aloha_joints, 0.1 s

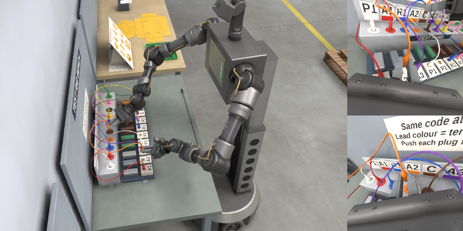R joints 63 18 -102 75 9 -39 -95, 721 -45 199, 84 31 -44, 34 -94 0, 12. L joints 41 37 -96 98 27 -30 -125, 558 118 130, 78 -46 -44, -51 -86 0, 12. Torso joints 911. Base. Camera 655 1317 1494, -16 -71 -68, -97 23 -2
[0.714, 0.643, -1.672, 1.707, 0.465, -0.532, -2.188, 0.11, 1.092, 0.316, -1.773, 1.315, 0.156, -0.688, -1.666, 0.11, 0.911, 0.000, 0.000, 0.000]

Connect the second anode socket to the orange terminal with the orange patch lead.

[0.664, 0.571, -1.668, 1.568, 0.508, -0.486, -2.183, 0.00, 1.034, 0.245, -1.800, 1.146, 0.213, -0.600, -1.669, 0.00, 0.911, 0.000, 0.000, 0.000]
